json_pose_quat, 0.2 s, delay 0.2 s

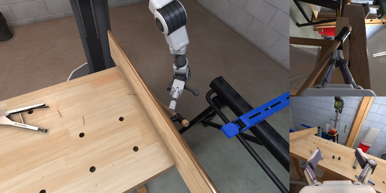R 600 -355 1150, 60 79 -7, 78 -57 25, 96. L 476 565 756, 99 -15 -3, 4 3 100, 0. Camera 906 483 1388, -59 -6 -80, -16 99 5
{"right": {"position": [0.600, -0.355, 1.150], "rotation": [0.222, -0.607, -0.405, -0.646], "gripper": 0.096}, "left": {"position": [0.476, 0.565, 0.756], "rotation": [0.536, 0.535, 0.479, 0.443], "gripper": 0.000}}

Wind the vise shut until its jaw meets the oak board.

{"right": {"position": [0.603, -0.352, 1.150], "rotation": [0.221, -0.609, -0.406, -0.645]}, "left": {"position": [0.478, 0.564, 0.745], "rotation": [0.532, 0.539, 0.490, 0.431], "gripper": 0.001}}
